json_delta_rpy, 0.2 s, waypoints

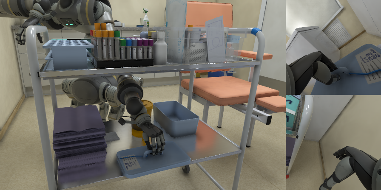R 597 28 837, -1 0 -100, 100 0 -1, 81, tips 13 -10 103, 18 89 104, 3 90 105, -11 90 102, -24 88 86. L 657 695 463, 18 29 -94, -44 -83 -34, 7, tips 13 -24 105, 17 -43 105, 3 -43 106, -10 -52 102, -24 -44 92. Camera 1286 944 910, -86 -41 -31, -43 90 1

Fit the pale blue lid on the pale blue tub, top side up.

{"right": {"position": {"x": -0.1, "y": 0.0, "z": 0.0}}, "left": {"position": {"x": 0.0, "y": 0.0, "z": 7.5}, "rotation": {"roll": -0.2, "pitch": -0.4, "yaw": 0.5}, "grip": 0.00, "thumb": {"thumb_x": 1.0, "thumb_y": -12.2, "thumb_z": -3.5}, "index": {"index_x": 0.0, "index_y": 2.7, "index_z": -1.9}, "middle": {"middle_x": 0.0, "middle_y": 3.5, "middle_z": -2.5}, "ring": {"ring_x": 0.1, "ring_y": 0.7, "ring_z": 0.0}, "little": {"little_x": 0.1, "little_y": 3.2, "little_z": -0.1}}}
